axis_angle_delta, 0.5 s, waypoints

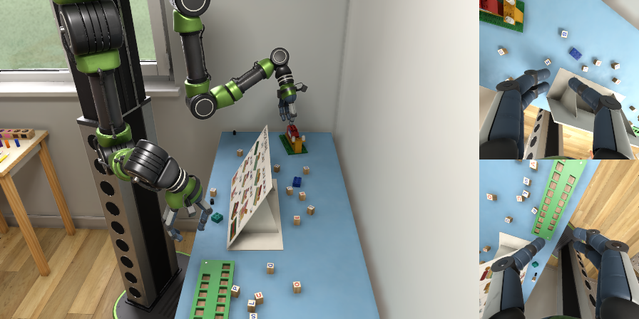R 355 -322 1037, 1 0 -100, -64 -77 0, 43, tips 0 -31 145, 12 30 147, -12 30 147. L 371 415 1013, 5 5 -100, 68 -74 0, 28, tips 0 23 146, 12 -22 147, -12 -22 147. Base. Camera 796 -922 1693, -37 76 -53, 91 42 -3

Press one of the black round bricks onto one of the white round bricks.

right position: 0.0 0.0 0.0; rotation: 1.00 -0.09 -0.02 0.1; gripper: 4.4; thumb: 0.0 0.0 0.0; index: 0.0 0.1 0.0; middle: 0.0 0.1 0.0
left position: -4.0 -17.6 3.5; rotation: 0.18 0.24 -0.95 23.1; gripper: 2.8; thumb: 0.0 0.0 0.0; index: 0.0 0.0 0.0; middle: 0.0 0.0 0.0
base: 0.0 0.0 0.0
